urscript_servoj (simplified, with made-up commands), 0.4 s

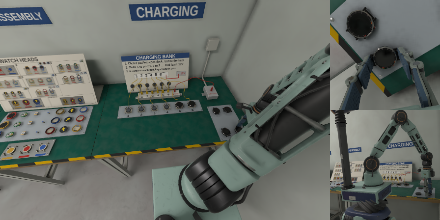R joints 64 31 12 119 -11 31 -114, 280 -342 31, 1 -1 -100, 94 -34 1, 56. Torso joints 323. Base. Camera -6 126 651, 60 -7 -80, -11 -99 0
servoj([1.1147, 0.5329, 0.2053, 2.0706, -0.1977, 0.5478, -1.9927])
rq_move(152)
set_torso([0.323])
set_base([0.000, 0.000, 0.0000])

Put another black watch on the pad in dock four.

servoj([1.0340, 0.3988, 0.2123, 2.1403, -0.1523, 0.6110, -1.8378])
rq_move(169)
set_base([0.000, 0.000, -0.0001])
